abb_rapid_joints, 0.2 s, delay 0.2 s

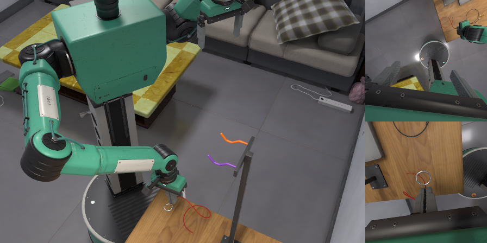R joints 96 14 -125 108 -105 54 -22, 494 -9 132, 13 7 -99, -85 -51 -15, 3. L joints -12 135 54 117 -35 94 -124, 362 223 635, 0 0 -100, 0 -100 0, 110. Torso joints 795. Camera 1123 -326 1279, -59 33 -73, 49 87 0
T_ROB_R: MoveAbsJ [96.0,14.3,-124.7,108.1,-105.2,53.6,-21.9], vmax, fine, tool0;
T_ROB_R: g_MoveTo 3.0;
T_ROB_L: MoveAbsJ [-12.1,134.9,54.0,116.9,-35.4,94.3,-123.7], vmax, fine, tool0;
T_ROB_L: g_MoveTo 110.0;
Set_torso [795.1];

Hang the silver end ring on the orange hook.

T_ROB_R: MoveAbsJ [109.0,17.4,-121.4,117.3,-105.4,52.8,-41.5], vmax, fine, tool0;
T_ROB_R: g_MoveTo 0.2;
